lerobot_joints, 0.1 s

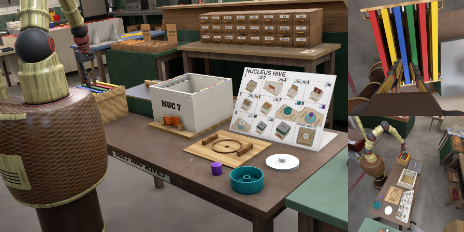R joints -32 32 23 88 -1 35 -37, 563 330 225, 4 1 -100, 94 -35 3, 23. Torso joints 310. Base. Camera -771 -1105 676, 77 54 -35, 53 -84 -12
{"j1.pos": -32.0, "j2.pos": 31.7, "j3.pos": 22.6, "j4.pos": 88.2, "j5.pos": -0.9, "j6.pos": 34.9, "j7.pos": -36.9, "grip.pos": 18, "t1.pos": 310.0, "forward.pos": 0.0, "left.pos": 0.0, "turn_left.pos": 0.0}

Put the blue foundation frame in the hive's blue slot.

{"j1.pos": -33.4, "j2.pos": 34.6, "j3.pos": 21.5, "j4.pos": 84.8, "j5.pos": 0.1, "j6.pos": 37.3, "j7.pos": -39.7, "grip.pos": 18, "t1.pos": 310.1, "forward.pos": -0.1, "left.pos": 0.0, "turn_left.pos": 0.0}
